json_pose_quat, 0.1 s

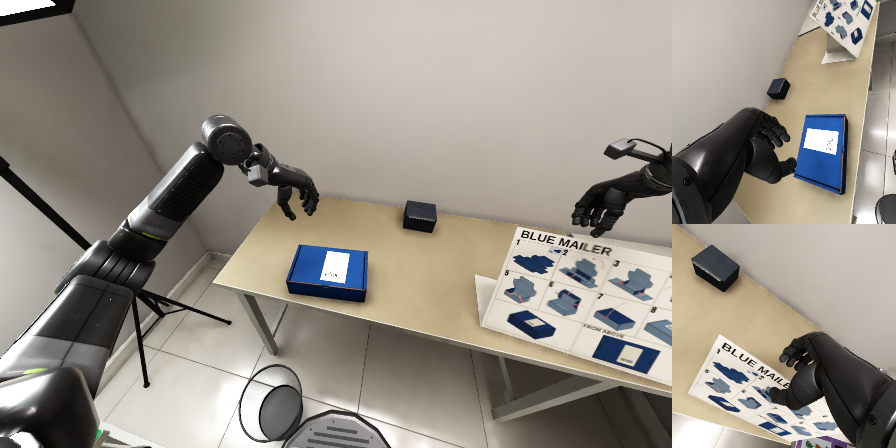R 520 -524 1110, -26 6 -96, 94 -21 -26, 43, tips 15 18 125, 21 76 125, 4 76 125, -13 76 122, -27 77 109. L 489 141 1115, 1 -1 -100, -60 80 -2, 26, tips 15 -27 124, 21 -68 125, 4 -67 125, -12 -68 122, -28 -70 110. Base. Head 6 41. Camera 79 8 1456, 74 8 -67, 11 -99 0
{"right": {"position": [0.520, -0.524, 1.110], "rotation": [0.104, -0.775, -0.618, 0.083], "gripper": 0.043, "thumb": [0.015, 0.018, 0.125], "index": [0.021, 0.076, 0.125], "middle": [0.004, 0.076, 0.125], "ring": [-0.013, 0.076, 0.122], "little": [-0.027, 0.077, 0.109]}, "left": {"position": [0.489, 0.141, 1.115], "rotation": [0.003, -0.314, 0.949, -0.007], "gripper": 0.026, "thumb": [0.015, -0.027, 0.124], "index": [0.021, -0.068, 0.125], "middle": [0.004, -0.067, 0.125], "ring": [-0.012, -0.068, 0.122], "little": [-0.028, -0.070, 0.110]}, "base": [0.000, 0.000, 0.000], "head": [0.111, 0.723]}

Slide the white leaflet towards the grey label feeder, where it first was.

{"right": {"position": [0.521, -0.525, 1.091], "gripper": 0.034, "thumb": [0.015, 0.022, 0.125], "index": [0.021, 0.072, 0.125], "middle": [0.004, 0.073, 0.125], "ring": [-0.013, 0.074, 0.122], "little": [-0.027, 0.075, 0.109]}, "left": {"gripper": 0.027, "little": [-0.028, -0.070, 0.109]}}
